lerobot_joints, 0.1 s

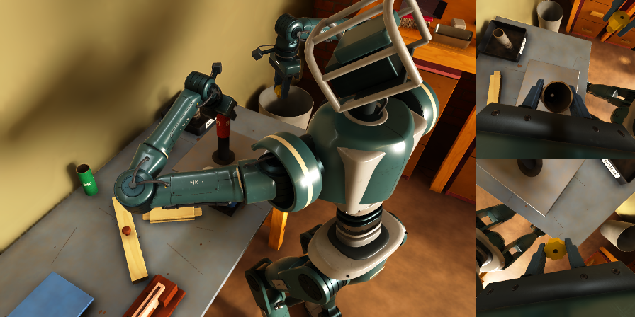R joints 102 24 -75 108 -73 105 -168, 363 -49 297, 0 1 -100, 97 -24 0, 37. L joints 81 66 -59 130 -79 74 1, 384 148 282, 26 -52 -81, -90 -43 -1, 46. Torso joints 383. Base. Camera -364 644 991, 57 -42 -71, -58 -82 2
{"right_j1.pos": 101.6, "right_j2.pos": 24.0, "right_j3.pos": -74.9, "right_j4.pos": 108.4, "right_j5.pos": -73.3, "right_j6.pos": 104.6, "right_j7.pos": -168.0, "right_grip.pos": 33, "left_j1.pos": 81.0, "left_j2.pos": 65.6, "left_j3.pos": -59.4, "left_j4.pos": 129.7, "left_j5.pos": -79.2, "left_j6.pos": 73.7, "left_j7.pos": 0.5, "left_grip.pos": 42, "t1.pos": 383.2, "forward.pos": 0.0, "left.pos": 0.0, "turn_left.pos": 0.0}

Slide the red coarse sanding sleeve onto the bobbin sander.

{"right_j1.pos": 101.6, "right_j2.pos": 24.0, "right_j3.pos": -74.8, "right_j4.pos": 108.5, "right_j5.pos": -73.2, "right_j6.pos": 104.6, "right_j7.pos": -168.0, "right_grip.pos": 1, "left_j1.pos": 80.6, "left_j2.pos": 65.7, "left_j3.pos": -59.6, "left_j4.pos": 129.9, "left_j5.pos": -79.6, "left_j6.pos": 73.4, "left_j7.pos": 0.5, "left_grip.pos": 50, "t1.pos": 383.2, "forward.pos": 0.0, "left.pos": 0.0, "turn_left.pos": 0.0}
